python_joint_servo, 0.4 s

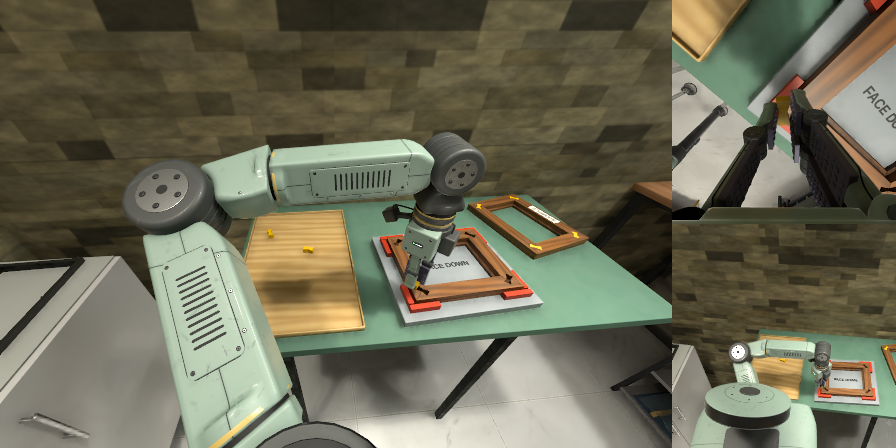R joints -28 111 73 120 63 93 -137, 527 -231 94, 0 1 -100, 65 -76 -1, 12. Torso joints 618. Base. Camera 241 -17 489, 77 -15 -62, -19 -98 0
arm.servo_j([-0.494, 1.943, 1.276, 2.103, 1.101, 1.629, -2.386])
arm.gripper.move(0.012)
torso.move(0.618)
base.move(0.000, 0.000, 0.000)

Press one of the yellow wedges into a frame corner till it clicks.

arm.servo_j([-0.404, 1.957, 1.335, 2.058, 1.126, 1.586, -2.445])
arm.gripper.move(0.007)
